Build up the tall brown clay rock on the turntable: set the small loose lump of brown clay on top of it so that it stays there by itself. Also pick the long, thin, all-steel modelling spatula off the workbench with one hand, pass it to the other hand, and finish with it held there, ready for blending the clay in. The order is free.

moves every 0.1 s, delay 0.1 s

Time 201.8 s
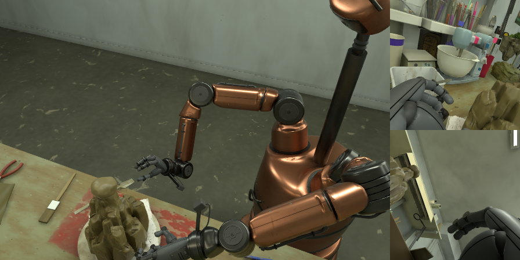C542 R453724443422495438504400503042t513512604i520566605m506567605r492534556e507693514 L473681356431542559565500576026t514487590i513434591m505463562r492466555e593643365

R489500489
R487500489
R488500490
R490499493
R492499495
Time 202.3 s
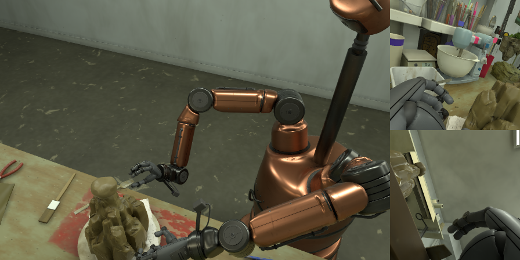C542 R448724437421495438504400503042t513512604i520566605m506567605r492534556e507696509 L473681356431542559565500576026t514487590i513434591m505463562r492466555e593643365

R496500497
hold
R500499500
hold
Rt500505500i500495500m500495500
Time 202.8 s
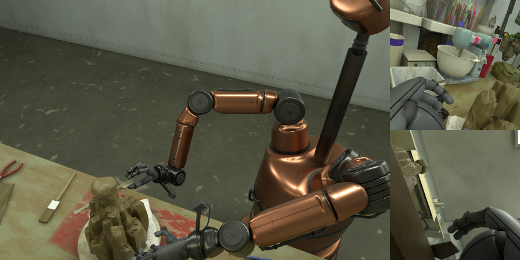C542 R446724436421495438504400503042t513512604i520566605m506567605r492534556e506696508 L473681356431542559565500576026t514487590i513434591m505463562r492466555e593643365

R498500499
R495501497t500505500i500495500m500495500
R495501497t500504500i500495500m500495500
R496501498t500504500i500495500m500495500
Rt500504500i500495500m500495500
